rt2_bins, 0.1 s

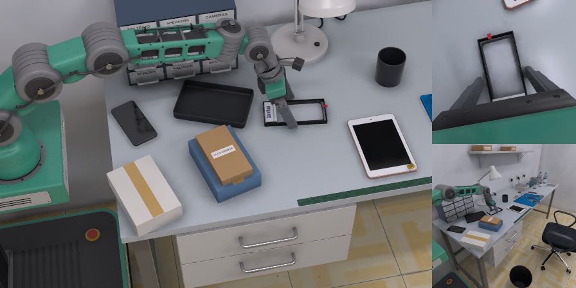R 792 49 19, 34 -6 -94, -16 -99 0, 94. Camera 435 -1204 1474, 7 63 -78, 98 -18 -5

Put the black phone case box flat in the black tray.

0 129 128 127 130 131 130 37
